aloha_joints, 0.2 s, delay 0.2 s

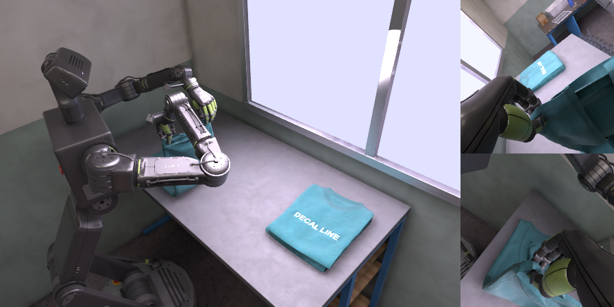R joints 77 23 -65 119 94 -78 -9, 312 36 295, 2 -4 -100, -20 98 -4, 3, tips 16 40 122, 21 58 124, 4 58 124, -13 56 122, -28 58 109. L joints 73 40 -60 94 102 -67 -30, 503 76 297, 4 -20 -98, -21 96 -20, 2, tips 16 -40 123, 21 -57 125, 3 -57 126, -12 -52 122, -28 -53 109. Torso joints 461. Base. Camera 3 -1093 1061, 37 71 -60, 86 -51 -7
[1.272, 0.703, -1.040, 1.640, 1.773, -1.164, -0.529, 0.02, 0.016, -0.040, 0.123, 0.021, -0.057, 0.125, 0.003, -0.057, 0.126, -0.012, -0.052, 0.122, -0.028, -0.053, 0.109, 1.350, 0.404, -1.138, 2.069, 1.635, -1.367, -0.155, 0.03, 0.016, 0.040, 0.122, 0.021, 0.058, 0.124, 0.004, 0.058, 0.124, -0.013, 0.056, 0.122, -0.028, 0.058, 0.109, 0.461, 0.000, 0.000, 0.000]

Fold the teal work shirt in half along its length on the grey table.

[1.306, 0.541, -1.073, 1.523, 1.733, -1.163, -0.544, 0.00, 0.016, -0.046, 0.121, 0.021, -0.052, 0.123, 0.004, -0.054, 0.124, -0.012, -0.051, 0.122, -0.028, -0.053, 0.109, 1.335, 0.549, -1.104, 2.115, 1.683, -1.379, -0.200, 0.00, 0.017, 0.044, 0.121, 0.021, 0.054, 0.123, 0.004, 0.059, 0.124, -0.013, 0.056, 0.122, -0.028, 0.058, 0.109, 0.462, -0.012, 0.027, 0.045]
